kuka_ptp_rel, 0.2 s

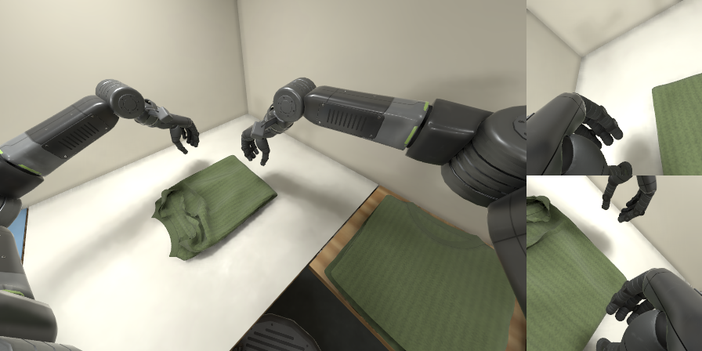R joints 111 3 -96 71 103 -52 1, 541 153 126, 0 0 -100, 40 92 0, 29, tips 15 24 124, 21 68 126, 4 68 125, -13 69 121, -28 70 109. L joints 95 71 -74 94 84 -66 10, 557 393 126, 0 0 -100, -97 24 0, 27, tips 15 -25 125, 21 -67 126, 4 -68 125, -13 -69 122, -28 -71 109. Torso joints 189. Base. Head 14 37. Camera 155 24 472, 67 19 -72, 24 -97 -4

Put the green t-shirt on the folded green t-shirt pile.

R: PTP_REL {A1 2.32, A2 1.23, A3 -3.06, A4 4.09, A5 -3.76, A6 2.13, A7 10.61}
R: GRIP(23.3)
R: SET_thumb({thumb_x 0.0, thumb_y 3.7, thumb_z -0.5})
R: SET_index({index_x 0.0, index_y -1.1, index_z -0.5})
R: SET_middle({middle_x -0.1, middle_y -2.4, middle_z 0.0})
L: PTP_REL {A1 -0.33, A2 -1.57, A3 0.21, A4 -2.02, A5 1.21, A6 0.56, A7 -3.17}
L: GRIP(25.7)
L: SET_thumb({thumb_x 0.0, thumb_y -0.1, thumb_z -0.9})
L: SET_index({index_x 0.0, index_y 0.3, index_z -1.0})
